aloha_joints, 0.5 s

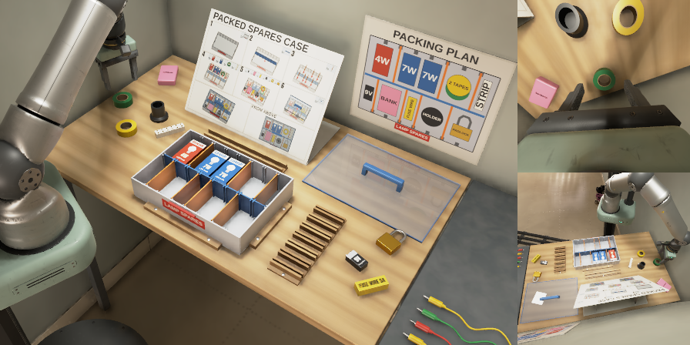R joints -22 52 40 89 -38 55 -19, 424 433 88, -1 0 -100, -100 -7 1, 75. Torso joints 534. Base. Camera -4 -884 1016, 41 59 -70, 83 -56 1
[-0.384, 0.899, 0.706, 1.555, -0.671, 0.951, -0.333, 0.68, 0.534, 0.000, 0.000, 0.000]

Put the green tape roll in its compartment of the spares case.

[-0.430, 0.968, 0.674, 1.521, -0.707, 0.912, -0.334, 0.68, 0.534, 0.000, 0.000, 0.000]
